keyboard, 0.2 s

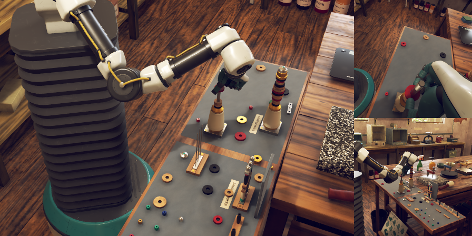R 141 860 1073, -37 93 5, 52 16 84, 15, tips 18 25 107, 17 66 108, 7 44 67, -10 41 60, -21 41 54. Base. Camera 1895, 1 67 74, 100 -1 0

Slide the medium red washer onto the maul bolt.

> f29 x3
